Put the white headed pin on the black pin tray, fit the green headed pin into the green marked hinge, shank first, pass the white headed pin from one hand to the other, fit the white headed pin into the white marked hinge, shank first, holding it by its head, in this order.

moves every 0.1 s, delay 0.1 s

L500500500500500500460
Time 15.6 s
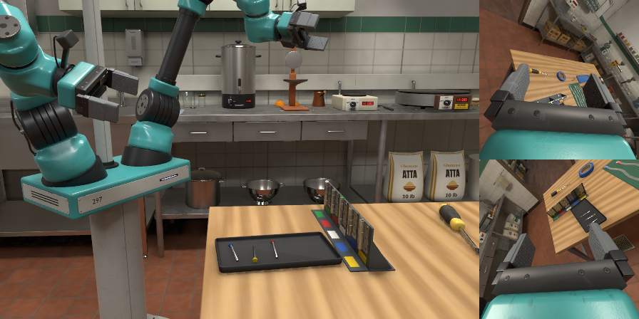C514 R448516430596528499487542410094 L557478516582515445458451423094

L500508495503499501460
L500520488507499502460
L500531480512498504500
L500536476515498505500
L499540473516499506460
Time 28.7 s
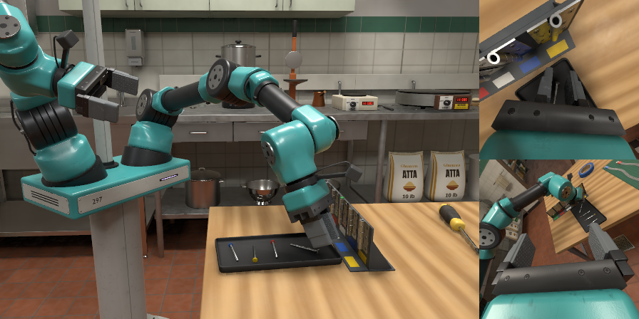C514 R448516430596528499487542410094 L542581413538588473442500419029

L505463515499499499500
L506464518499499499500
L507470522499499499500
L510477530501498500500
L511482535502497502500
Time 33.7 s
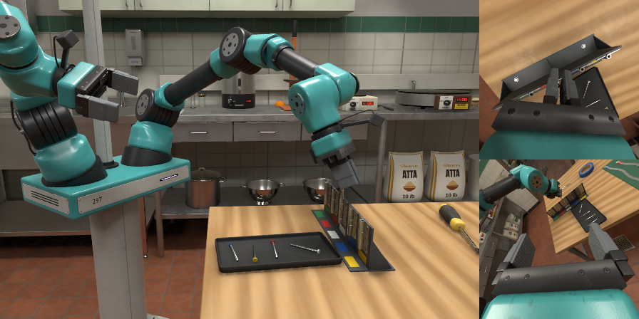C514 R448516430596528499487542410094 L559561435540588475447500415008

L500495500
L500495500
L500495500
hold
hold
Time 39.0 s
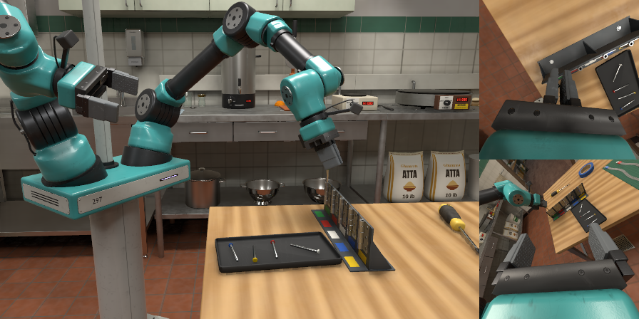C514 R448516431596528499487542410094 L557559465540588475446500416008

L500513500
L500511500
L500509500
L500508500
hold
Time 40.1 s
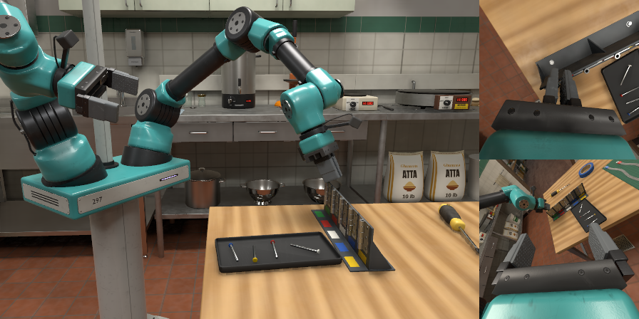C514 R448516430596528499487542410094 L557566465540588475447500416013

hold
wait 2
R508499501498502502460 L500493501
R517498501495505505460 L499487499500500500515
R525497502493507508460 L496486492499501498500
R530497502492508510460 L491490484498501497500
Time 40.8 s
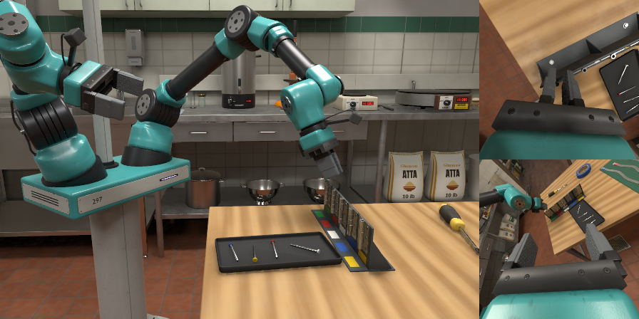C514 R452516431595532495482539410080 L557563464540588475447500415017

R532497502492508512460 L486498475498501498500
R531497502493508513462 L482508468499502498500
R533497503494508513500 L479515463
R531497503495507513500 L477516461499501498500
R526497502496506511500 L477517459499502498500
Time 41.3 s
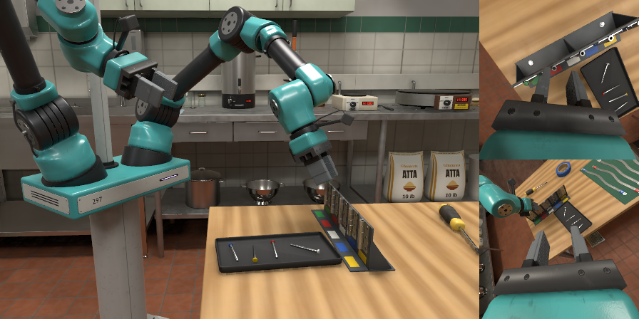C514 R469514433583550476462520409035 L550564450543586472444500417030

R519497502497505509500 L477517459499502498500
R510499501 L477518460498501498500
R503499500 L477517461498501497500
R500499500500500500500 L480514466498501497500
L485511474498500498500
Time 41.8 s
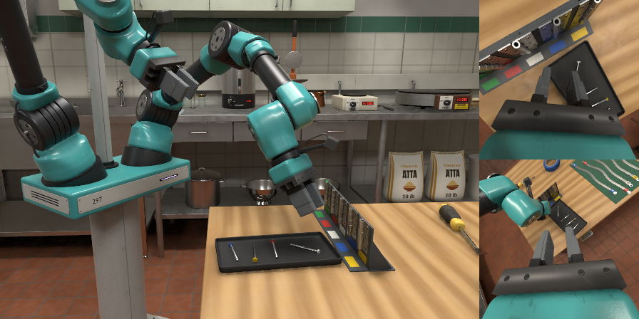C514 R477514434574559468454510412024 L537574428545583469442501418030

L492506486
hold
hold
hold
hold
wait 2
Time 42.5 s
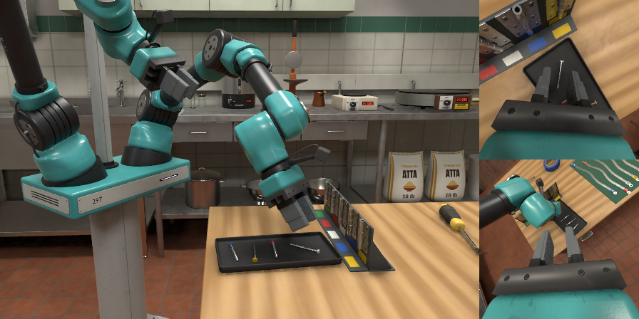C514 R477514434574559468454510412024 L533576421547582467442500418030

L500508498500500500484
L499515497
L498517497
L499513497
L500511498
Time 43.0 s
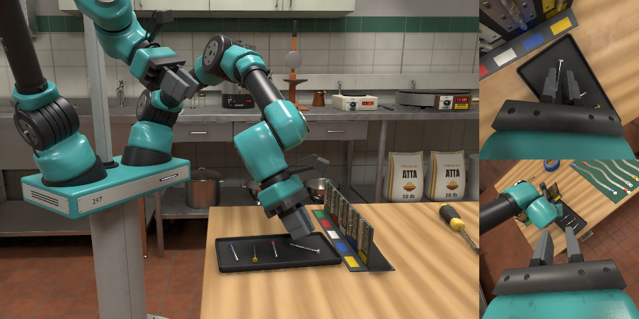C514 R477514434574559468454510412024 L533582419547582467442500418014

L500509500
L500508501
L500508500
hold
hold
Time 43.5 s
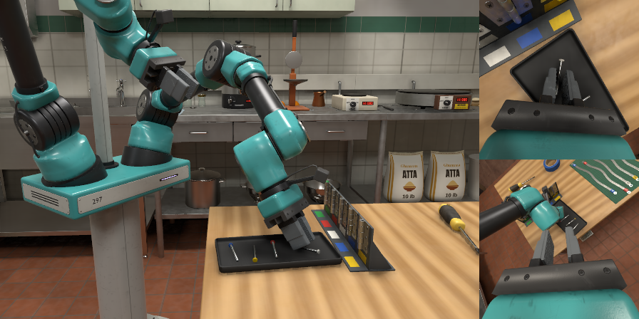C514 R477514434574559468454510412024 L533586419547582467442500418014

L500500500
L500499500500500500486
hold
hold
hold
hold
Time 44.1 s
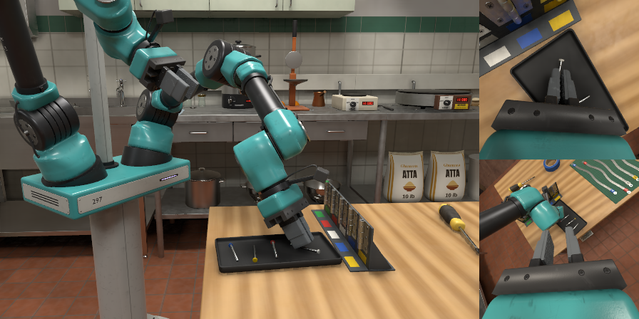C514 R477514434574559468454510412024 L533586419547582467442500418004

hold
R507494497497502504500 L500493500
R514487493495505509500 L500487501
R518483492494507513500 L499484504500498497500
R519480491494508515500 L498485507502496493500
R521478491496509516500 L497478513502495489500
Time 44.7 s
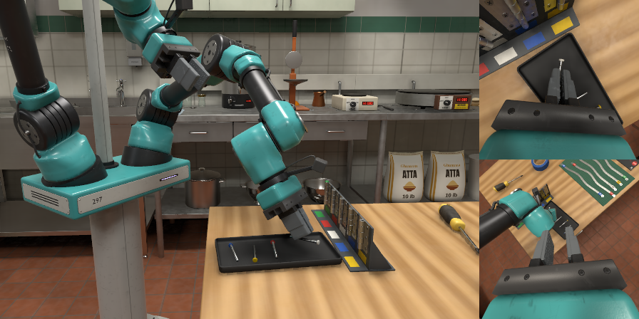C514 R483508431562566458447496415024 L533581420550581468444502417004

R521479492497509516500 L496474517502494486500
R521479492499509516500 L496476516502493485500
R521479492501509516500 L497481514501493484500
R522478492503510516500 L498481513498494483500
R521478493505510516500 L498480513497495483500
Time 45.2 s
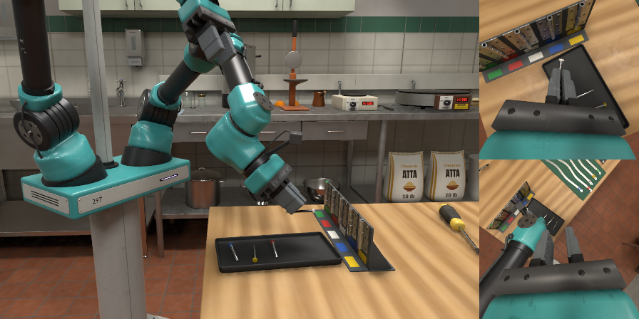C514 R495496427532580449439476425024 L531569428573565477456517412004

R521479493507509515500 L497480513496496483500
R522478494509508513500 L496479513495498483500
R522479494511508512500 L496479512494499484500
R521480494512507510500 L496481511493500486500
R519484495511506507500 L496483510493502488500
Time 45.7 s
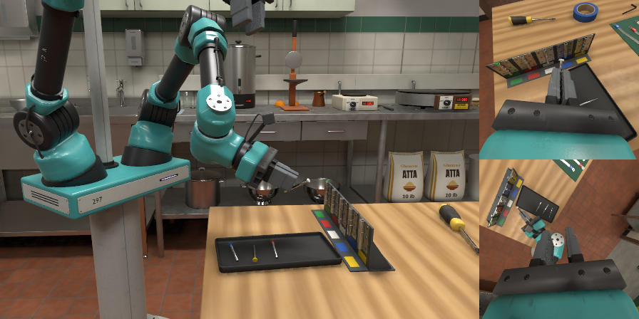C514 R507484425502592461435472430024 L529558435589538475466520408004

R516487497510505504500 L496486509493503489500
R514490498510504503500 L497487507494503491500
R515493499511503501500 L497487507494503492500
R516499501511502498500 L497486508492504492500
R516503502510502497500 L496486508491505492500
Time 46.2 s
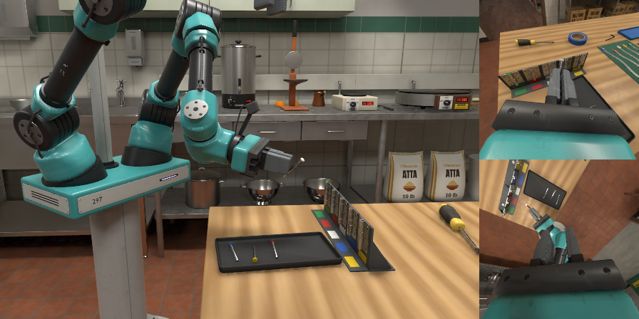C514 R516477424494598481431482430024 L527550440592518466464515408004

R516518506509500501500 L496484509490506492500
R516538510508498506500 L496483510489508491500
R507528508505498506500 L494483510488509492500
R496502503503499502500 L495483510488510494500
R484473497500501497500 L494482510487511495500
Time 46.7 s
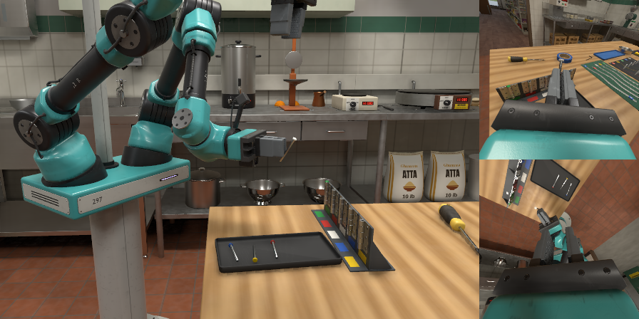C514 R522488428490599495433489426024 L524541445587495452452503412004

R479462494499502495500 L495484509487511496500
R482468495499502496500 L495486508488510497500
R493487498 L496488507490509498500
R500499500500500500500 L497493504494506499500
hold
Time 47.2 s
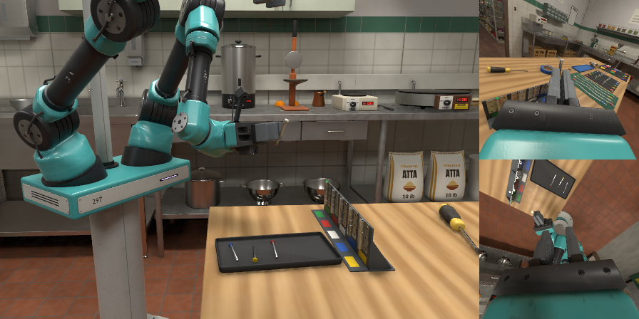C514 R515475426495600494431492428024 L522533449576479439436489424004

L500500500
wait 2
R503507503
R507517508499499500500
R510527514
R514535518499498501500
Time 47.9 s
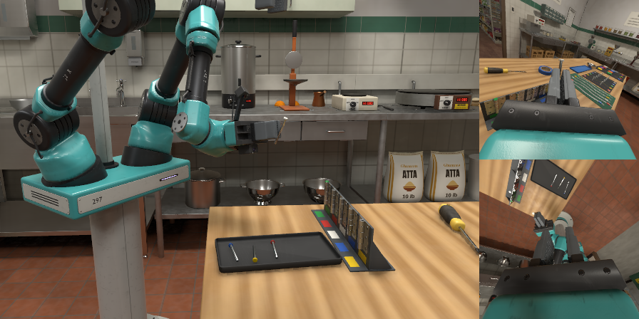C514 R516478428495600494431492428024 L521533449576479438435489425004

R516539520
R516540520500499501500
R516540520500499501500
R517540520499498500500
R513535518499498500500
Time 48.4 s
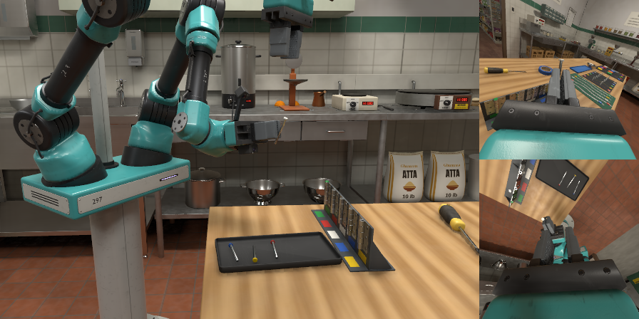C514 R524499439492599493433489426024 L521533449576479438435489425004

R508530514
R504526510
R499522507500499500500
R496521505
R494518503
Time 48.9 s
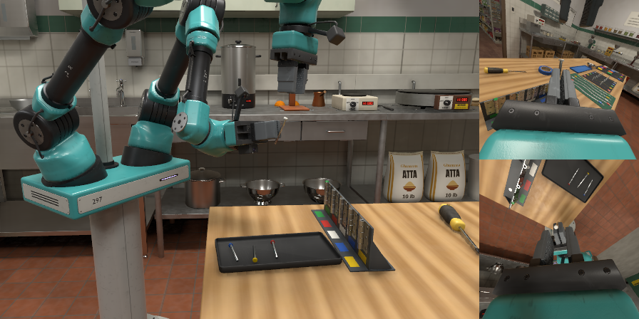C514 R528516446492599491435488425024 L521533449576479438435489425004

R495512502
hold
R500501500
hold
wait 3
R499506503500500500492
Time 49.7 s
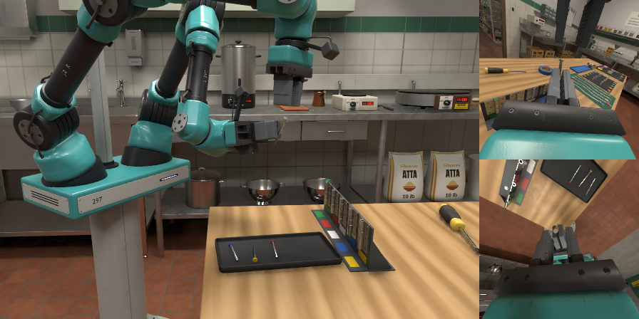C514 R526521447492599491435488425024 L521533449576479438435489425004

R498513506
R498513506
R498511505
R498509503
R498508502
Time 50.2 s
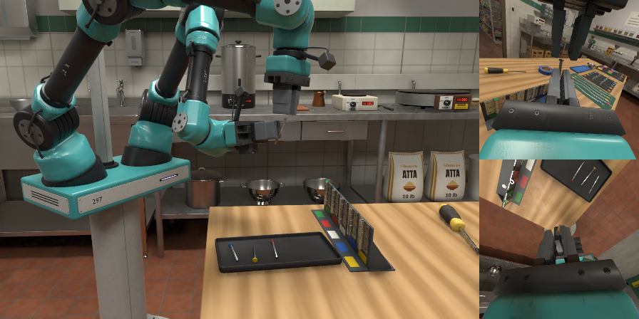C514 R525526449492599491435488425016 L521533449576479438435489425004

hold
R499501500
R499500500500500500484
hold
hold
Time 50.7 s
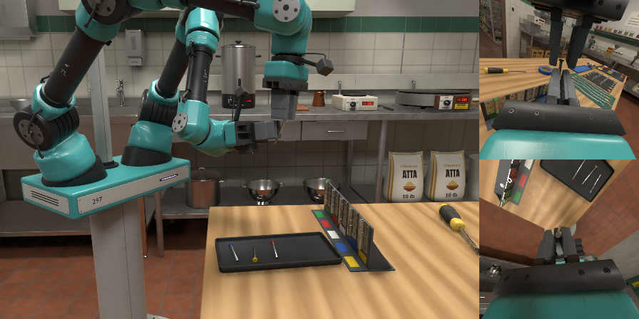C514 R524529450492599491435488425016 L521533449576479438435489425004

hold
hold
hold
hold
hold
L500500500499500500516
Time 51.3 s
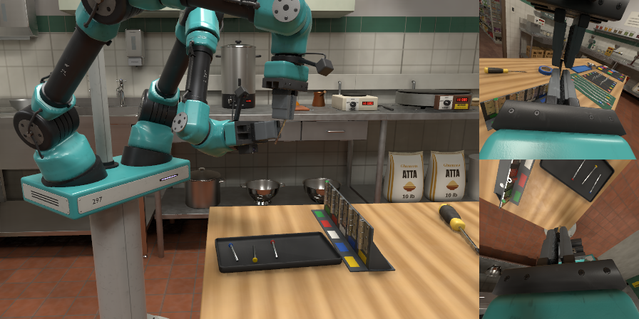C514 R524529450492599491435488425008 L521533449576479438435489425004

hold
hold
hold
hold
hold
L492502507
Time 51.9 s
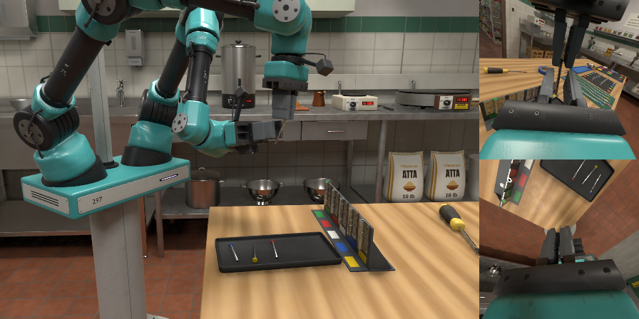C514 R524529450492599491435488425008 L521533449576478439435488425020

L484504515
L479501524
R502501499 L480495530501500500500
R509507496499498497500 L487485534
R517516492498496493500 L497477533
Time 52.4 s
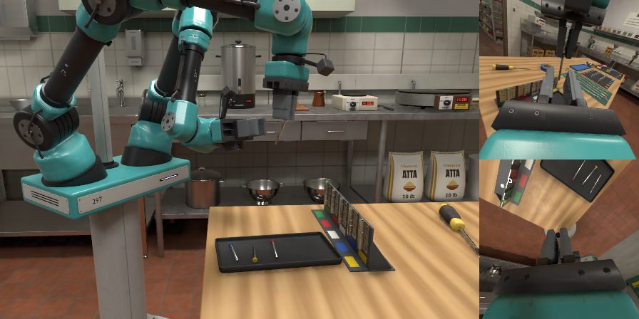C514 R525529449493599491435489425008 L512532461576479438435489425020

R526523488497493488500 L501476530
R531527486496492485500 L501481522
R534530485495492485500 L501490512
R534529485494492485500
R529525487495492487500 L500500500
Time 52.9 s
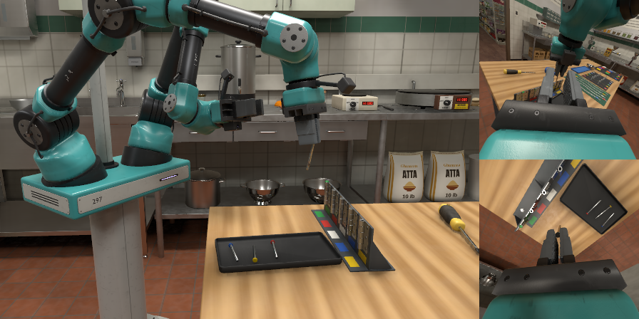C514 R540543443517598485444497417008 L512523472576479438435489425020

R521517491496494490500
R512510494497497494500
R504502498
hold
hold
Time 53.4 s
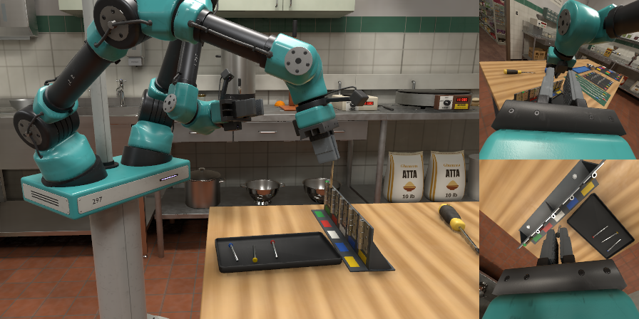C514 R548549440530594482449500414008 L512523472576479438435489425020

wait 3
R506504500
R512508500499500499500
R514510501
R513508500
R508506500499500500500
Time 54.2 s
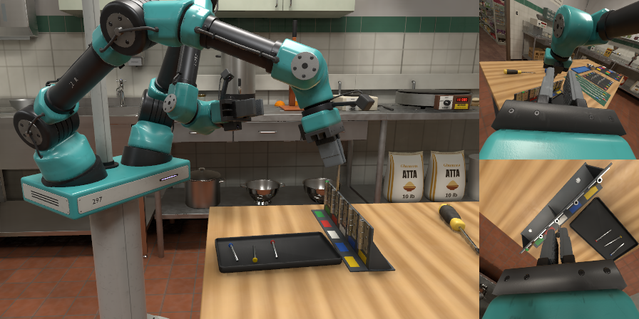C514 R552552440530593481449499414008 L512523472576479438435489425020

hold
hold
hold
R501503501
R501506501
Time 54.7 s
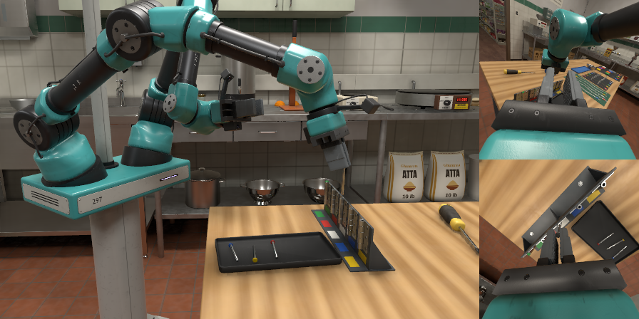C514 R554553440530593481449499414008 L512523472576479438435489425020

R500506501
R500504500
R500504500
R500504500
R500503500
